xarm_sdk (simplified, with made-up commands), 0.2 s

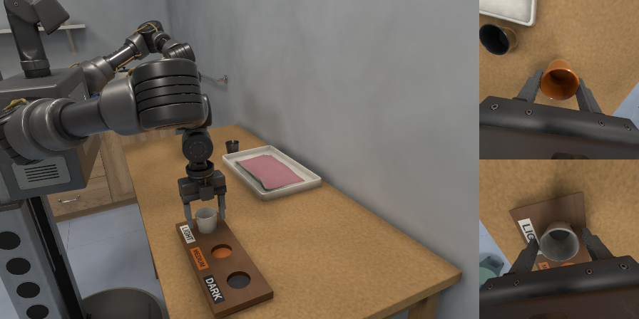R 418 -276 51, 0 0 -100, 99 13 0, 76. L 475 230 129, 0 0 -100, -99 -13 0, 57. Base. Camera 336 -1006 526, 22 89 -40, 96 -27 -6
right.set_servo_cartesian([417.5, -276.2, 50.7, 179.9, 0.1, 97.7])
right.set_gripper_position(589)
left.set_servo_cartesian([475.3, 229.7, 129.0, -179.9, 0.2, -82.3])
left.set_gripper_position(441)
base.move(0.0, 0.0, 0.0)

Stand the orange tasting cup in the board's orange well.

right.set_servo_cartesian([417.6, -276.2, 53.2, 179.9, 0.0, 97.6])
left.set_servo_cartesian([475.4, 229.7, 129.8, -179.8, 0.2, -82.3])
left.set_gripper_position(363)
